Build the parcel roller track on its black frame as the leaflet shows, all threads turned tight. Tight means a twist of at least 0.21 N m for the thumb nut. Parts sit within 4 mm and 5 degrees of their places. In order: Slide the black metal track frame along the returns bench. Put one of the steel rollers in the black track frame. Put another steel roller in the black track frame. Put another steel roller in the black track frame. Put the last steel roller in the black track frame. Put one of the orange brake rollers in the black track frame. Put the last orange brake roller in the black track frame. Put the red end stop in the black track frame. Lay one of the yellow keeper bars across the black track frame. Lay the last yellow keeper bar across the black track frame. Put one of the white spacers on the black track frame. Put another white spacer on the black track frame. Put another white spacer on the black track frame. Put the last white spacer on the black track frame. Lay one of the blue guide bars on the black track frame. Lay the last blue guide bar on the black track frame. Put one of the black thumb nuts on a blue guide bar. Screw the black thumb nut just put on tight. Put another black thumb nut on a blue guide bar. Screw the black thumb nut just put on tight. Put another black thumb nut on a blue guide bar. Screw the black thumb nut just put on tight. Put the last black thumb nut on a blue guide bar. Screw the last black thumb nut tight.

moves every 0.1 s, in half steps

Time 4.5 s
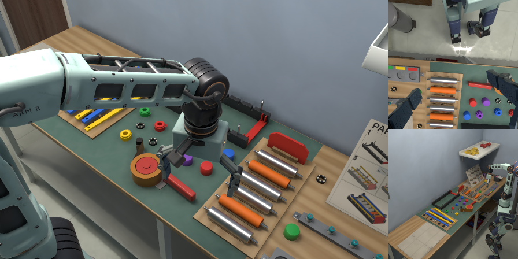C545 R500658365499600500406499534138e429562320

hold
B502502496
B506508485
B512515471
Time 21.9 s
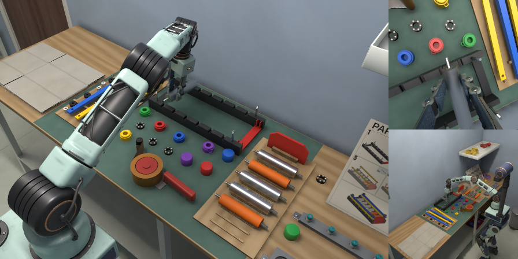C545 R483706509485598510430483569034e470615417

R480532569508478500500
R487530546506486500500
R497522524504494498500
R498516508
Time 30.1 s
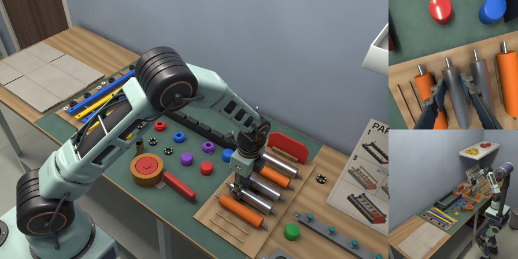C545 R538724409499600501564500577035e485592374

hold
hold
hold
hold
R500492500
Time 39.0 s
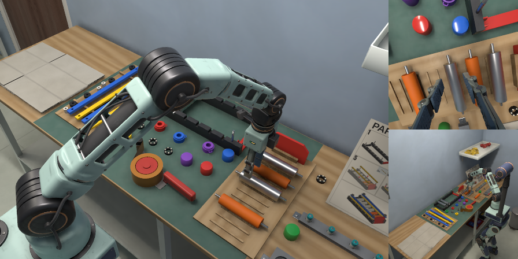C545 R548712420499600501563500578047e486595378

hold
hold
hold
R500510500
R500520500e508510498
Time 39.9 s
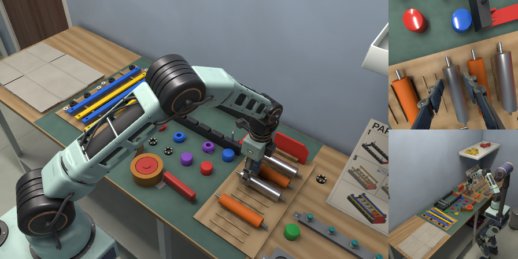C545 R547722420499600501564500577047e489599379

R500524500
R500514500
R500506500
hold
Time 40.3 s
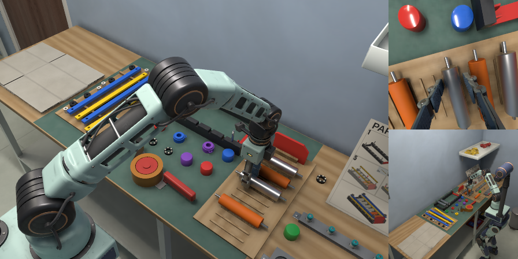C545 R547724420499600501564500577047e490601380

R500500500500500500460
R500500500500500500460
R500500500500500500460
R500500500500500500460
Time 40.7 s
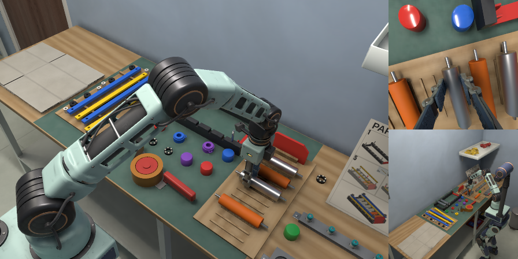C545 R547725420499600501564500577035e490601380

hold
hold
hold
hold
R500490500
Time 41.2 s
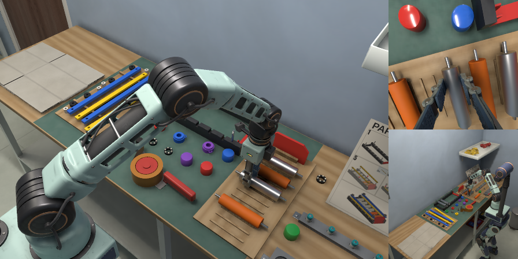C545 R547725420499600501564500577034e490601380

R500480502
R494464506500496500500
R490452516498488500500
R483446531498480500500
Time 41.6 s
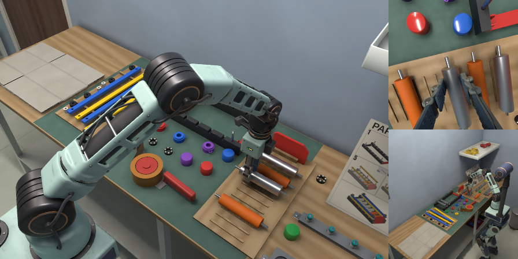C545 R546717422499600501560500580034e488598379

R475448541500474500500
R471448549500468500500
R470450553500464500500
R468452557500464500500
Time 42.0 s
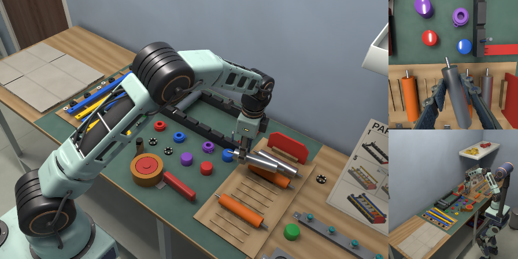C545 R541706432499600501540500592034e483593381

R466454557500464500500
R468460557498464500500
R466466561500464500500e492502516
R464480563500464500500e497506518
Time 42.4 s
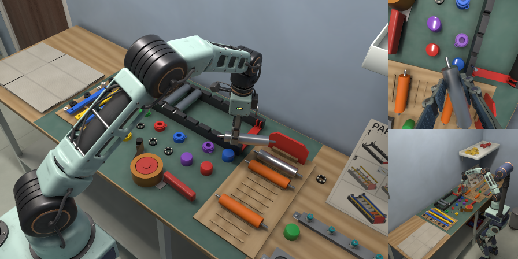C545 R533698445499600500514500599034e480592385

R464490565500464500500
R462496569500464500500
R458500571500464500500
R460498569500464498500
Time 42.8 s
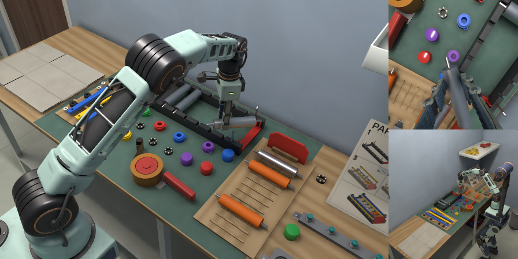C545 R525696460498600500486500599034e479596392

R460500569502464498500
R460502569502466500500
R462508569502464500500
R462514567500464500500
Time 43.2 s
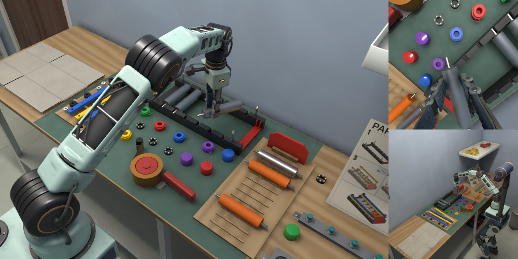C545 R516697475499600500460500591034e477602401

R462520565500464500500
R464526565502464500500
R462530565502464500500
R464530561500466498500
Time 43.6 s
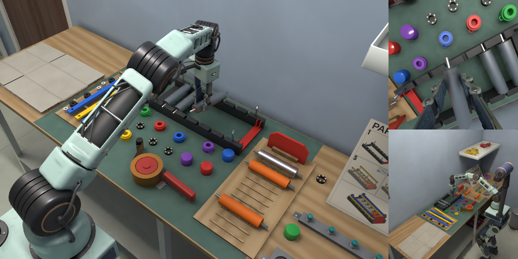C545 R508703489498600500436499577034e475612411

R468530555500470498500
R475532545502476500500
R485534528502484500500
R494526514502492500500
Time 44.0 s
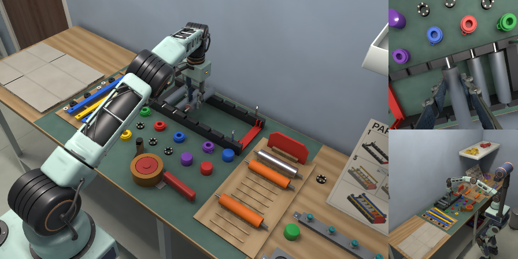C545 R503710499499600499423499564034e472622419

R498516506
hold
hold
hold
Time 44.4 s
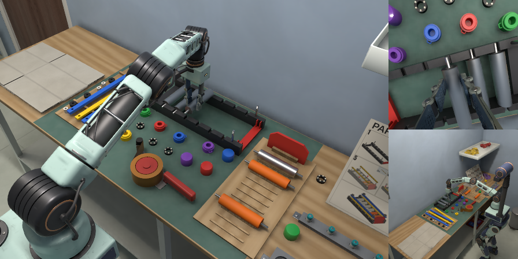C545 R502713500499600500422499563034e472623420

hold
R500504500
R500510500
R500516502498500500500
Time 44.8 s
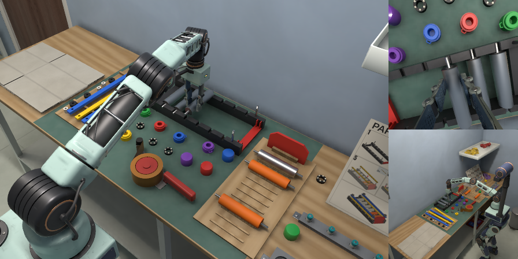C545 R503714500498600500422499563034e472623420

R498518502498498502500
R498520502
R500518500
R502514500
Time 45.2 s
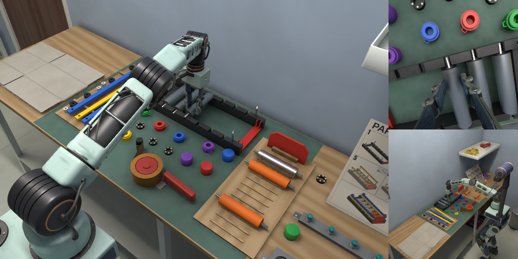C545 R502718500497600499422499562034e472627421

R500514500
R500510500
R500506500
hold
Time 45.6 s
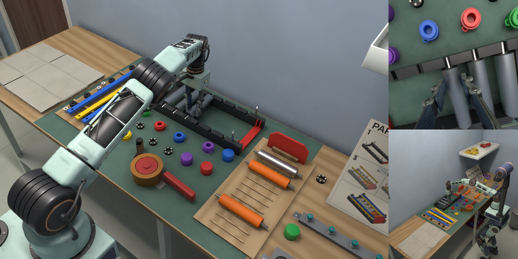C545 R502720500498600499422499562034e473628421

hold
R500502498498500500510
R500502500498500500509
Re504510498
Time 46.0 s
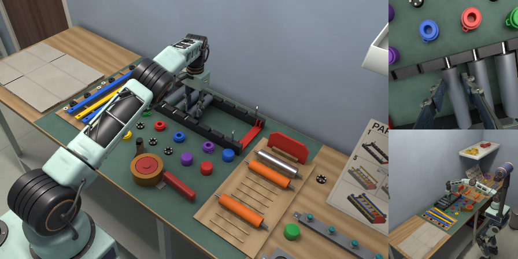C545 R502721500498600499422499562044e472628422

hold
hold
hold
hold
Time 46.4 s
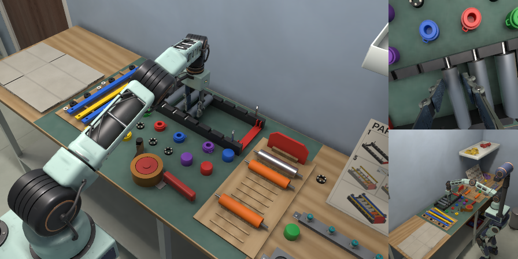C545 R502721500498600499422499562043e473629421

hold
hold
hold
R500490500
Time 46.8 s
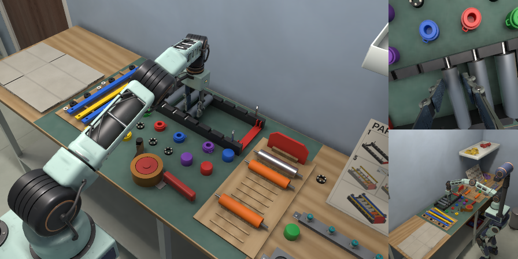C545 R502720500498600498422499562043e473629421

R500478498500502500504
R504462496500506500500
R510450492500510500500
R518438485500520500500
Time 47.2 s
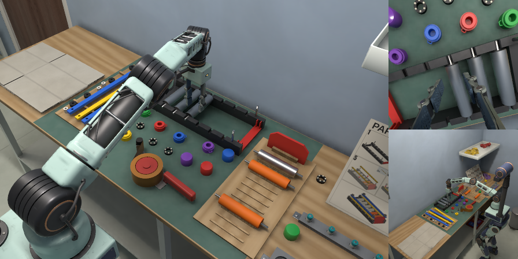C545 R504711499498600499426499567047e473625420

R525436477500528500500
R533438471500532500500
R537448467500534500500
R545464461500538500500
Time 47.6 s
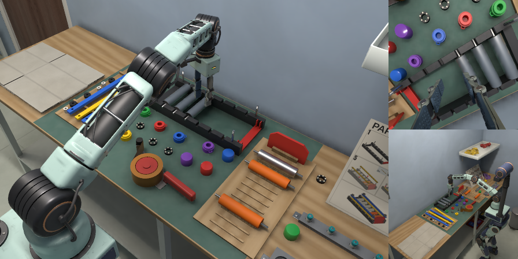C545 R511699492498600499445499583047e474617415

R551480454500538500500
R557490450500536500500
R559496450500536500500
R560500448500536500500
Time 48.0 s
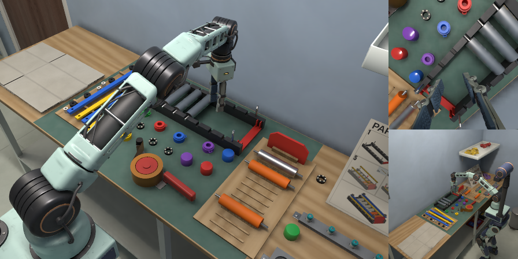C545 R524697481498600500471499596047e479613408

R560502446500536500500
R558500448498536498500
R559500450498536498500e523502473
R560500448500536500500
